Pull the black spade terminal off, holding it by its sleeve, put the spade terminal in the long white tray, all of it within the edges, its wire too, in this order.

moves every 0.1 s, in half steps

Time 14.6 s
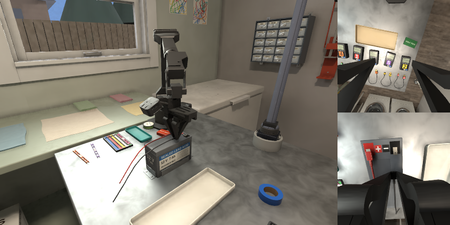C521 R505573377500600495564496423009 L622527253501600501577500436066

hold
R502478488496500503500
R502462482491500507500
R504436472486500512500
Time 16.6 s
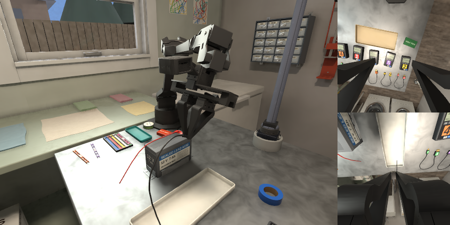C521 R511549334471591472565497424009 L622527253501600501577500436066

R569560539512508483500
R580556553513512476500
R583554555510514469500
R580560551507516465500
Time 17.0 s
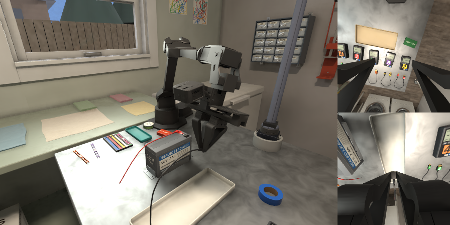C521 R522562340479596481560497420009 L622527253501600501577500436066

R575560542503518462500
R564562533499520462500
R553562523499522464500
R536560517496518469500
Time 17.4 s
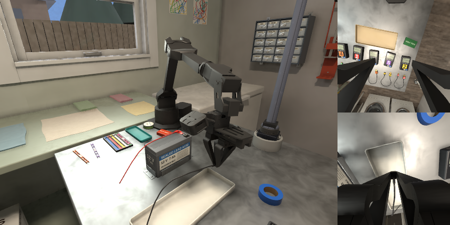C521 R532578346496599488550491414009 L622527253501600501577500436066

R523554509497512477500
R510544503498508484500
R502534500
R500524498499502494500
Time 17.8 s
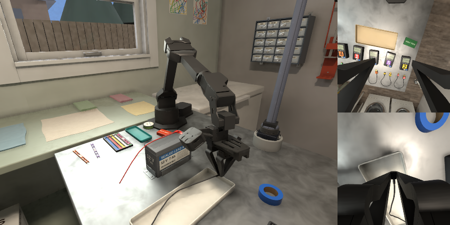C521 R535586347505599487544486411009 L622527253501600501577500436066

hold
hold
hold
R500500500500500500500
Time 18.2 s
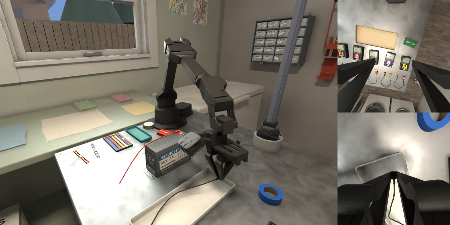C521 R535588347506599487544486411009 L622527253501600501577500436066

R504504503
R507512505502500500500
R511518506504500501500
R513522506504502503500
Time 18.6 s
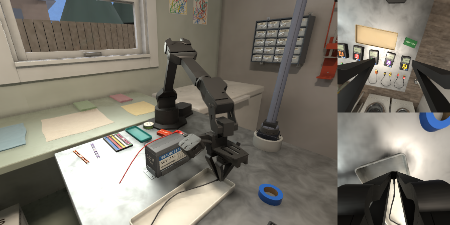C521 R535590348506599489544487411009 L622527253501600501577500436066

R513524506504502503500
R510522503
R506520501
R504514499
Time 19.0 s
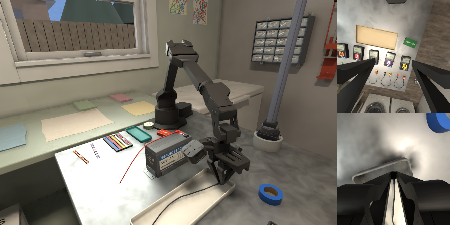C521 R537595349504600491543490410009 L622527253501600501577500436066

R504510499
hold
hold
R502498498
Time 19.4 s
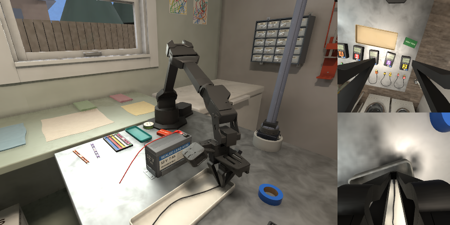C521 R537596349504599491543490410009 L622527253501600501577500436066

R502498498
R503494496498500500510
R503480492494500497504
R506464487492500497509
R506462485490500497500
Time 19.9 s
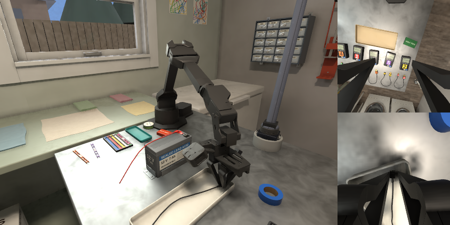C521 R537596349505599491543490410019 L622527253501600501577500436066

R504460486
R504450486
R502434484
R500408484488500496500
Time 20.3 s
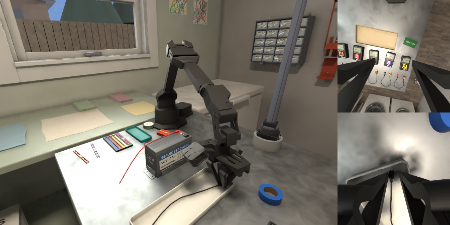C521 R537596349504600491543490410019 L622527253501600501577500436066

R500380482486500496524
R500352482
R500338486486500496539
R499342490
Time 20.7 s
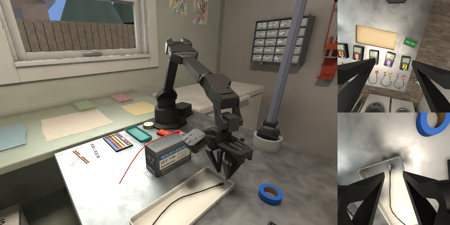C521 R537584348504599491543490410037 L622527253501600501577500436066

R499354492488500496529
R499374492
R499392494
R499412494
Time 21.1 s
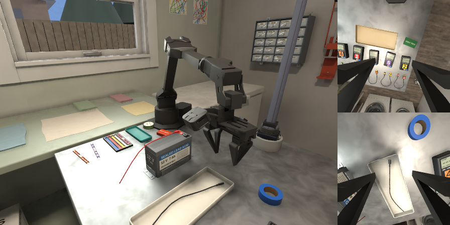C521 R537572348504599491544490411066 L622527253501600501577500436066

hold
hold
hold
hold
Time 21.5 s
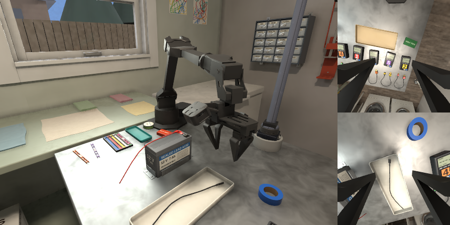C521 R537569348504600491544490411066 L622527253501600501577500436066

hold
hold
hold
hold
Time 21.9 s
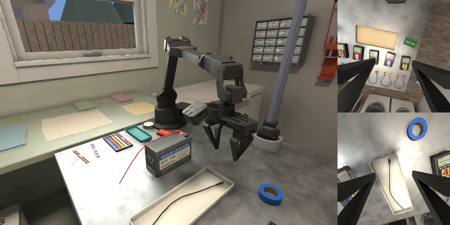C521 R537569348504599491544490411066 L622527253501600501577500436066

hold
hold
hold
hold
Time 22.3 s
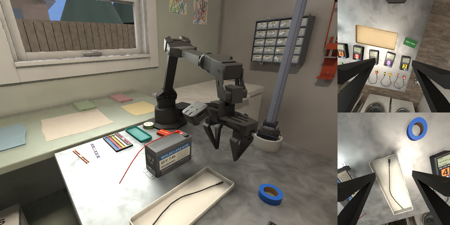C521 R537569348504599491544490411066 L622527253501600501577500436066

hold
hold
hold
hold
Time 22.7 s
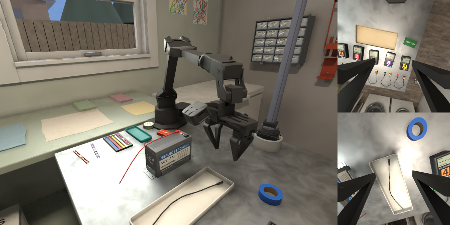C521 R537569348504599491544490411066 L622527253501600501577500436066

hold
hold
hold
hold
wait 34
done
